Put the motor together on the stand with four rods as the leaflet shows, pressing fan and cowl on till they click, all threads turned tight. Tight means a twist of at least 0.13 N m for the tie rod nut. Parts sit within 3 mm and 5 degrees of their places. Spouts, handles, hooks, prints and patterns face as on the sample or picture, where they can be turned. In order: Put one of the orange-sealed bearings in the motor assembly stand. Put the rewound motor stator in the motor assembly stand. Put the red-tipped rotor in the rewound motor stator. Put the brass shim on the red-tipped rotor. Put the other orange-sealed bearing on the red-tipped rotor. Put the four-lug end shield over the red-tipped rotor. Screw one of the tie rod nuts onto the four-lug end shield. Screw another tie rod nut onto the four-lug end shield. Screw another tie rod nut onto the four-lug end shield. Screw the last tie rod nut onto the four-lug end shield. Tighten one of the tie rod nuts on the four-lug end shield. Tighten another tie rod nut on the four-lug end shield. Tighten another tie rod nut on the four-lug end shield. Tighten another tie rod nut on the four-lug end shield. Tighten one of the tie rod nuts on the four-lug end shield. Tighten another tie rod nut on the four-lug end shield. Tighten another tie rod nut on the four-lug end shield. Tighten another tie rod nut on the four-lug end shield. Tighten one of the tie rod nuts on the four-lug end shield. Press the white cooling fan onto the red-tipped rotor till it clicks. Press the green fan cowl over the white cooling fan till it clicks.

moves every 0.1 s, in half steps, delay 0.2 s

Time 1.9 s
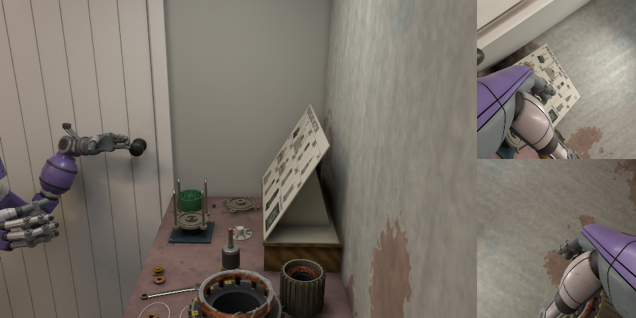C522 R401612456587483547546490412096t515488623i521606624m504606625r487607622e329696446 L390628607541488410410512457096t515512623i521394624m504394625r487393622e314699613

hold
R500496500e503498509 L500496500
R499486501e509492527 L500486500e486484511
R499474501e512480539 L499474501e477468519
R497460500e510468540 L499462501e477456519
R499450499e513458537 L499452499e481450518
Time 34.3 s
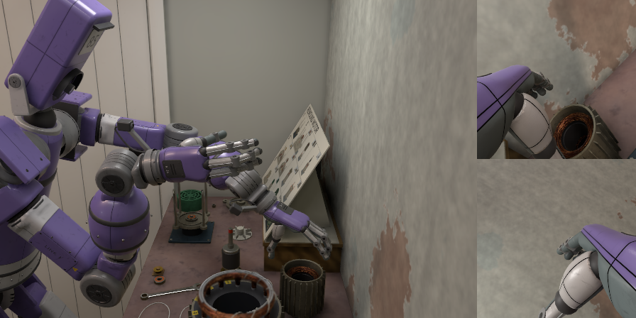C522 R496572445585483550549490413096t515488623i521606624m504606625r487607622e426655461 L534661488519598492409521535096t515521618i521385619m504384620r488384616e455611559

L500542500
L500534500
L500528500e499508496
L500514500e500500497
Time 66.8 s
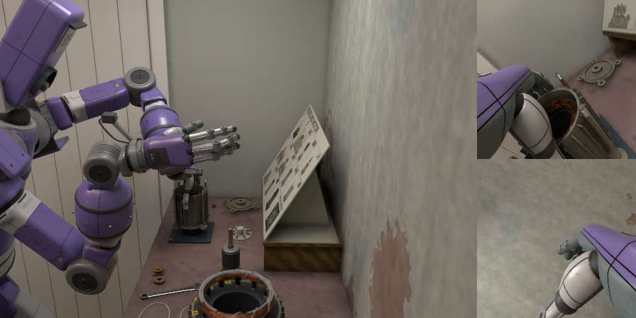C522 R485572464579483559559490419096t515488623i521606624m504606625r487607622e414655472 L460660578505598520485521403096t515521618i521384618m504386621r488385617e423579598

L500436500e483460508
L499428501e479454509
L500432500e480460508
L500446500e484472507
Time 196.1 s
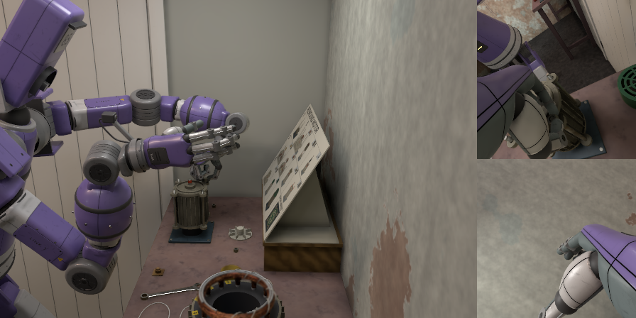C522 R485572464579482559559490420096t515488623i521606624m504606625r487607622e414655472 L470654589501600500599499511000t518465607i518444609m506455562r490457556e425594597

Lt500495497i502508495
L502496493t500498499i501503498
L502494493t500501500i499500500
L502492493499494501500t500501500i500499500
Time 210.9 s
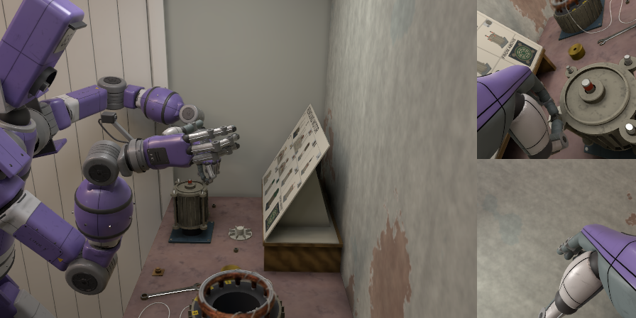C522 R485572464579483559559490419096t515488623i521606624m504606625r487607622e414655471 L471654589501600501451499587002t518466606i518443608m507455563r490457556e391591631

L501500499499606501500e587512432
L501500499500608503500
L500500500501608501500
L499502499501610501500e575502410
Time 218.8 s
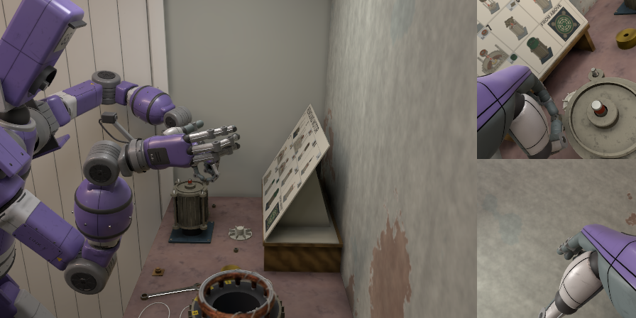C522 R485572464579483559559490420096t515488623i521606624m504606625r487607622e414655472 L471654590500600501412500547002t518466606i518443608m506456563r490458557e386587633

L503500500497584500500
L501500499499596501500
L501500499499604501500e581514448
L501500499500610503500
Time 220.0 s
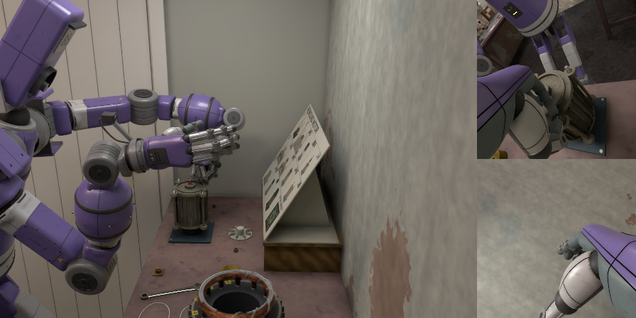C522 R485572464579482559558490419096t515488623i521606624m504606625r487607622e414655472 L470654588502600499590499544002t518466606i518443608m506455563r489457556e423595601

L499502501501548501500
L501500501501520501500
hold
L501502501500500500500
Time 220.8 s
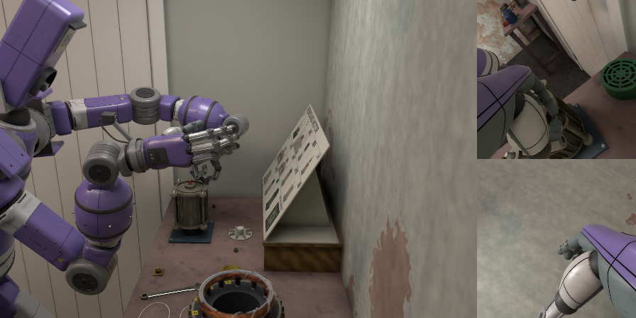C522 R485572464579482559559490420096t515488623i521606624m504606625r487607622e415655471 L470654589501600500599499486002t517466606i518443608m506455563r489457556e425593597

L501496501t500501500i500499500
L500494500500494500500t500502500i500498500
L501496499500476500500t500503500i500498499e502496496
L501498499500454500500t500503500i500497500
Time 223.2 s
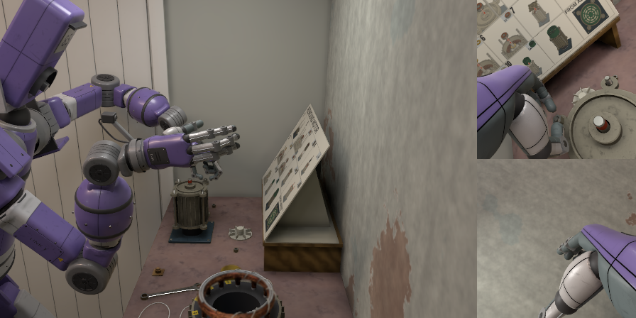C522 R485572464579482559559490419096t515488623i521606624m504606625r487607622e414655472 L471653590501600500401501512009t517470606i518436608m506456574r490460566e385589634

L500500500
hold
L500502500500498500500t501495500i501505500
hold
L500502500t500496500i500505500
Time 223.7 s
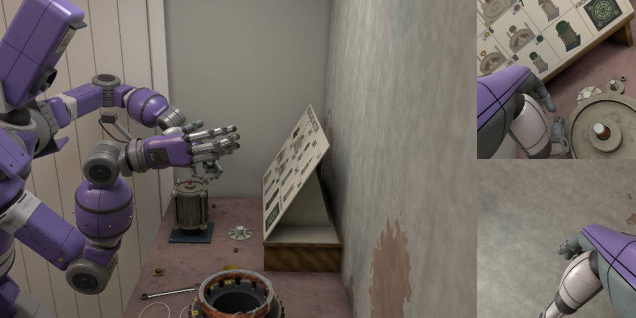C522 R485572464579483559559490420096t515488623i521606624m504606625r487607622e414655472 L471653590501600500400501506009t517470606i518436608m506456574r490460566e385589634

L500504500500498500500t500502500i500505500
Lt500503500i501505500
L501504499500498500500i501505500
L501504499500506500500t500501500i500501500
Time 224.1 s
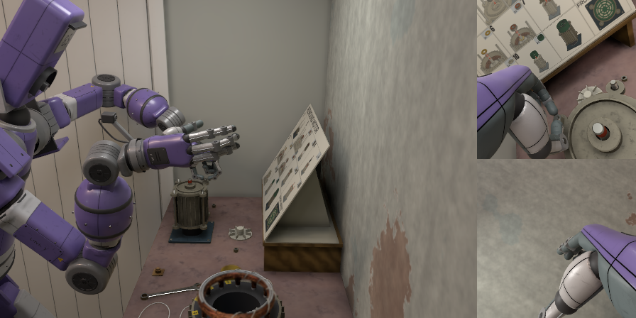C522 R485572464579482559559490420096t515488623i521606624m504606625r487607622e414655472 L471653590501600500400501504003t518468606i518442608m506456574r490460566e385589634

L500502500500528500500t500497499i500502498r500500499
L500502500500548500500t501494498i501504497m500500497r500500497
L500500500500562500500t501492497i502507496
L501500499500570500500i501507496m500500497r500500497
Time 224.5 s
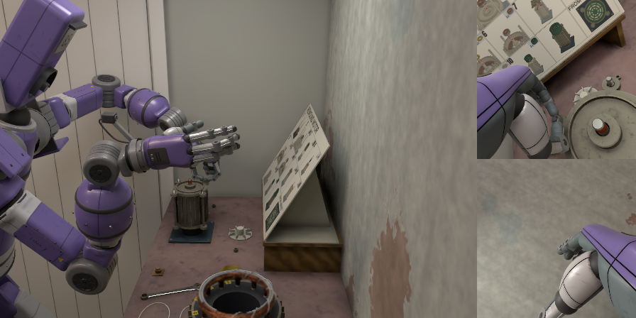C522 R485572464579482559559490420096t515488623i521606624m504606625r487607622e414655472 L471654590501600500402501517003t518468606i519444608m506456574r490460565e385589634

L501500499500574500500t500493497i501509496m500500497r500500497
L501500499501576499500m500500497
L501502499501580499500m500500497r500500497
L501502499501588501500
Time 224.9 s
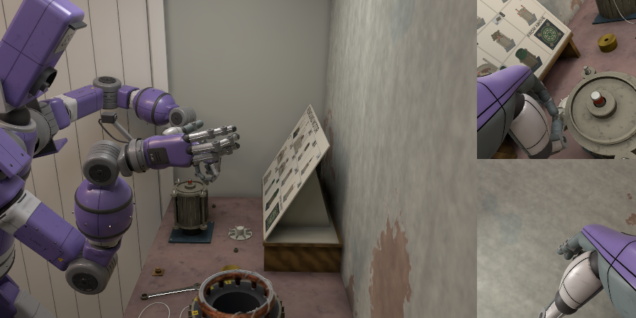C522 R485572464579482559559490419096t515488623i521606624m504606625r487607622e414655472 L471654590500600500423500563001t518467607i519444608m506456570r490460561e386591633

L500502500501594501500i501508495m500500497r500499497
L499502499500600500500e576514452
L499502499500600500500
L500502500501598501500m500499497r500499499
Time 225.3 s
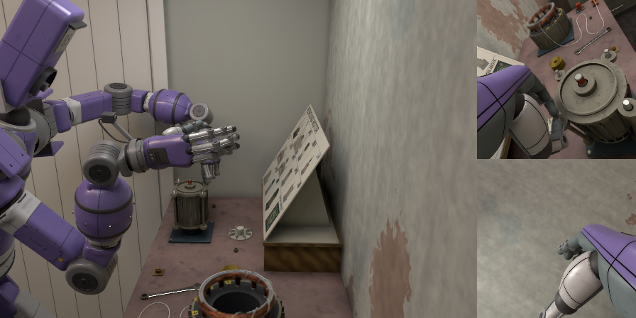C522 R485572464579483559558490419096t515488623i521606624m504606625r487607622e414655472 L471654589501600500478500598001t518466607i518444608m507456566r490459558e396595628

L500502500503596500500e578504426
L499502501503598500500
L499502501504598502500r500499499
L499502501504598502500e553496425
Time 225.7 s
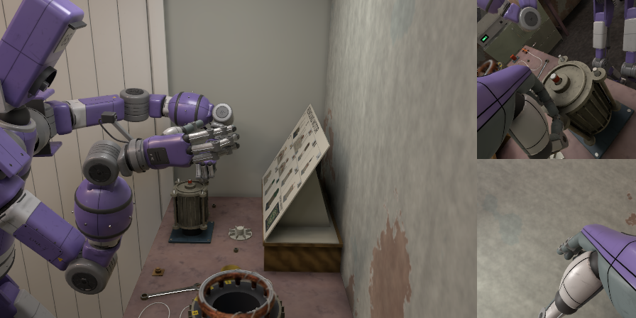C522 R485572464579482559558490419096t515488623i521606624m504606625r487607622e414655472 L471654588502600499548500588002t518466606i518443608m507455563r490458557e413597615

L499502501504590502500
L500502503503574500500
L500502503503554500500
L500502503503528500500
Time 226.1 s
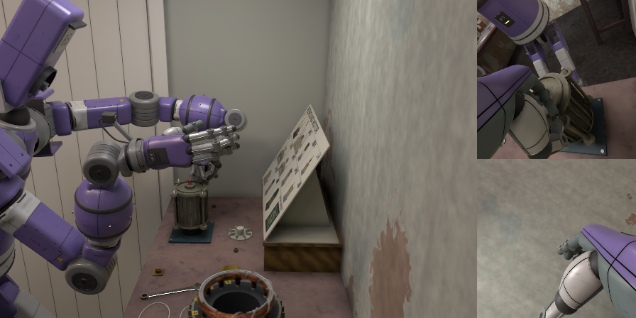C522 R485572464579482559558490419096t515488623i521606624m504606625r487607622e414655472 L470654588501600499593500537002t518466606i518443608m507455563r490457556e423596601

hold
hold
L503500503t500496498i501506497
Lt500499499i500502499
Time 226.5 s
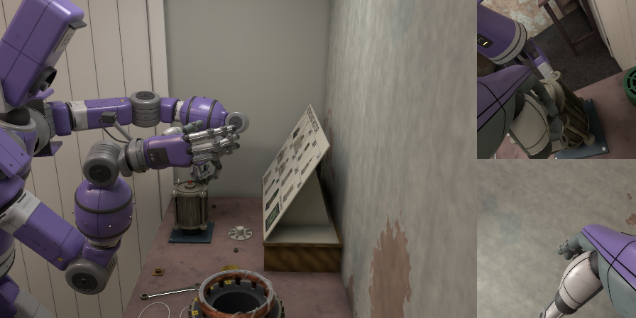C522 R485572464579482559559490420096t515488623i521606624m504606625r487607622e414655472 L470654588501600499598499520002t518466606i518443608m507455563r490457556e425596598

Lt500501500i500499500
L500496503503500500500t500502500i500499500
L500488503t500503501i500498500e500486500
L500476500503498500500t500503500i500498499e501478499
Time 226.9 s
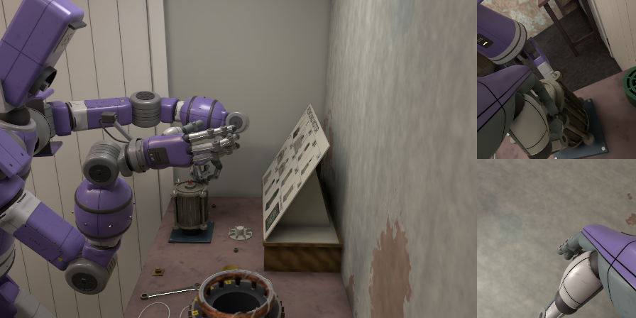C522 R485572464579482559559490420096t515488623i521606624m504606625r487607622e414655472 L470654588501600499598499520003t518466606i518442609m507455563r490457556e425596598

L504460493500486500500t500507501i499492499m500501503r500501502e500472497
L509450483499470499500t500504500m500501507r500501505e499472499
L515460472499448496500i499495500m500502507r500503506e496482507
L518476464499432496500m500500506r500502506e488488517
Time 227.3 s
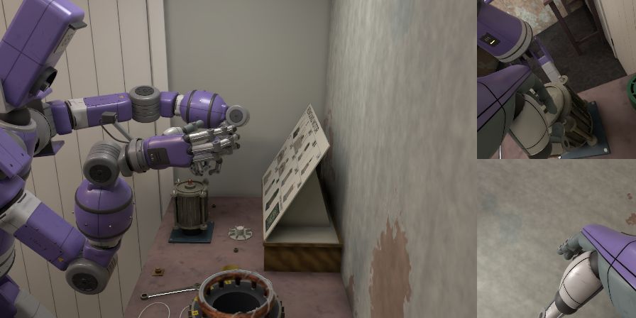C522 R485572464579483559559490420096t515488623i521606624m504606625r487607622e414655472 L471647588501600500596499527011t518472607i518437608m507456564r490458557e425592598

L521488461497424497500m500500505r500501505
L522488460496422496500
L522490460494422494500
L522490460494424494500r500500501
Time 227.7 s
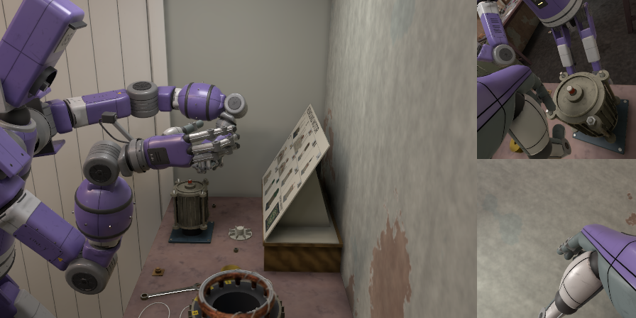C522 R485572464579482559559490420096t515488623i521606624m504606625r487607622e414655472 L475642580504600500571497570012t518473607i517434608m507457573r490460564e423589601

L521490458492424494500e459488550
L519490459492424494500e459482547
L521492461492422494500
L519496462492424494500
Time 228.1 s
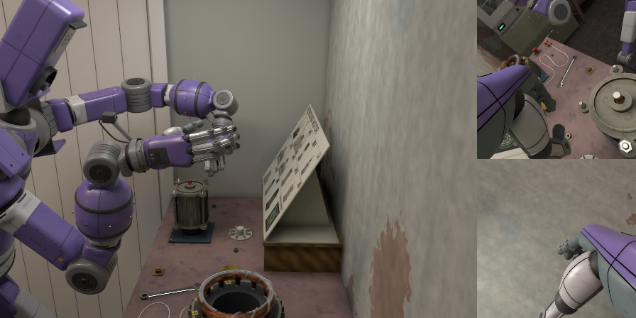C522 R485572464579482559559490420096t515488623i521606624m504606625r487607622e414655472 L480640571508600500522498598012t518473606i517434608m507457574r490460566e416588610

L519500465490424495500
L518502467490424495500e474470519
L515508469490428495500e481458509
L512512472492432494500e490446493
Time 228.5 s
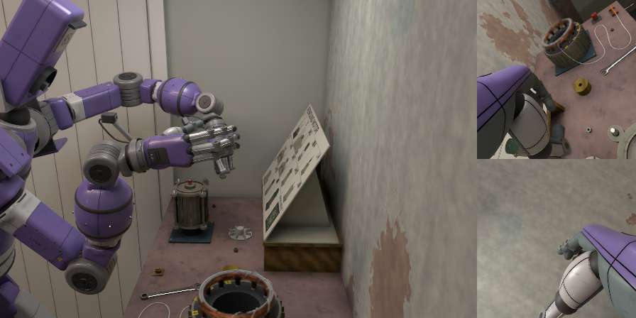C522 R485572464579482559559490420096t515488623i521606624m504606625r487607622e414655472 L485639563511599500465504594012t518473606i517434608m507457574r490460566e409585618

L511514476492440494500e498438480
L508514482492450497500e505440470
L506514486493456498500e509464475
L506516486493456498500e510500490
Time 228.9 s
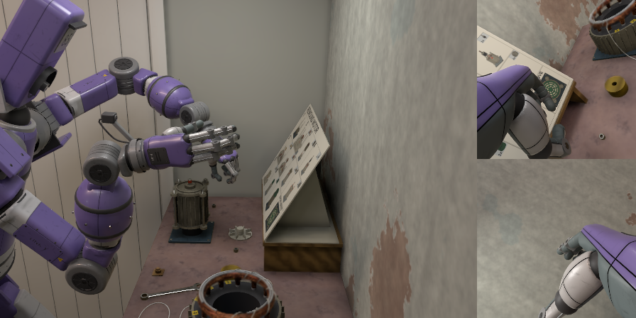C522 R485572464579483559559490419096t515488623i521606624m504606625r487607622e414655472 L487642558514599499426511567012t518473606i517434608m507457574r490460566e407573616

L505526487492448500500e515544505
L509528489490438498500e521560505
Re500502500 L510536490489430497500e530554488
L509546489487426498500e539548471
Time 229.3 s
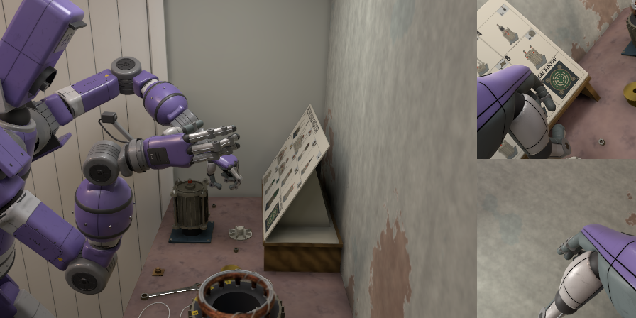C522 R485572464579483559559490420096t515488623i521606624m504606625r487607622e414655472 L488646555514599499408514536012t518473606i517434608m507457574r490460566e409573614

L506556492487424498500e546544456
L503564497487422498500e547548450
L501568499489424500500e545550443
L500572500487422501500e543554437
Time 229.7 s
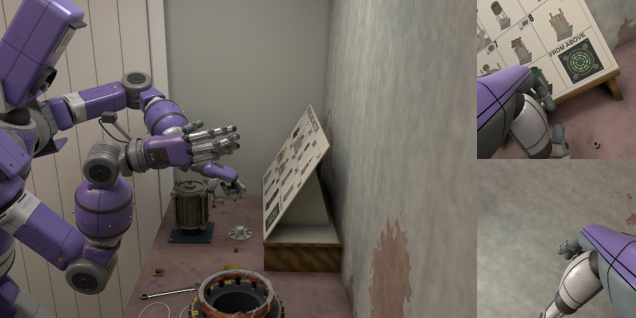C522 R485572464579483559559490419096t515488623i521606624m504606625r487607622e414655472 L490657553516599499403516482012t518473606i517434608m507457574r490460566e417584609

L501568499487426501500e537554437
L500562500490434501500e528552443
L500546500493450501500e518540458
L500528500496468501500e509524472
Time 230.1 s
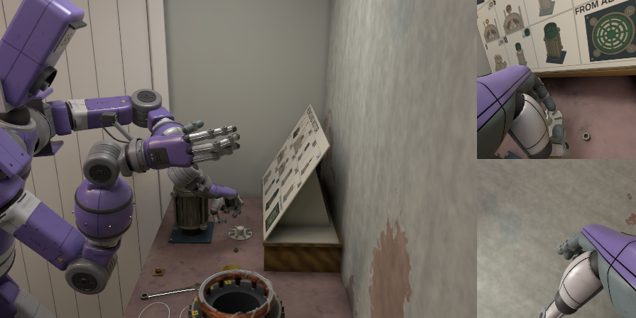C522 R485572464579483559558490419096t515488623i521606624m504606625r487607622e414655472 L490671553516599498428511432012t518473606i517434608m507457574r490460566e426595596

L499516501497484500500
hold
L500502500500500500500
hold
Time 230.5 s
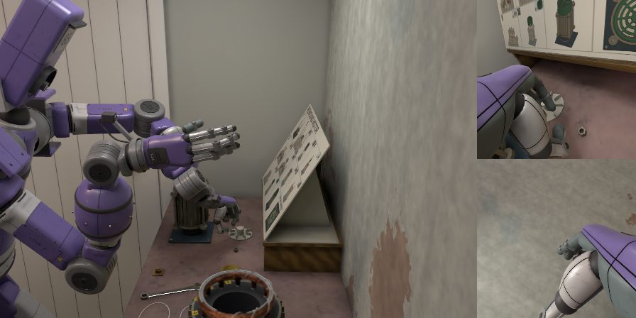C522 R485572464579482559559490419096t515488623i521606624m504606625r487607622e414655472 L490677553516599499444508418012t518473606i517434608m507457574r490460566e428601590

hold
L503508500501500504500
L509520497503500509500
L517540495501500516500
L526556492502500523500
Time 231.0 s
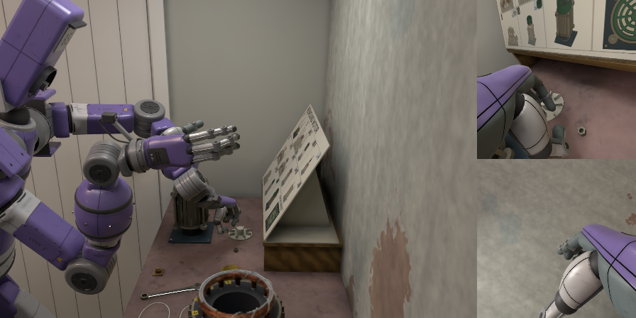C522 R485572464579482559559490420096t515488623i521606624m504606625r487607622e414655472 L490677553515599499443508418012t518473606i517434608m507457574r490460566e428602589

L521560493501500518500
L513552496501500510500
L504542499
L500530500500500500500e502512487
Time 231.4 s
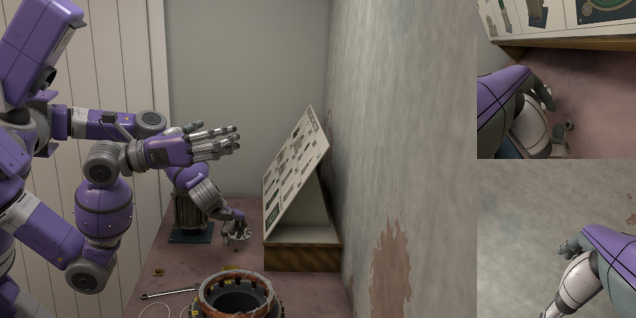C522 R485572464579483559558490419096t515488623i521606624m504606625r487607622e414655472 L494688552502600500443501418012t518473606i517434608m507457574r490460566e430609580

L500516500
L500504500
hold
hold
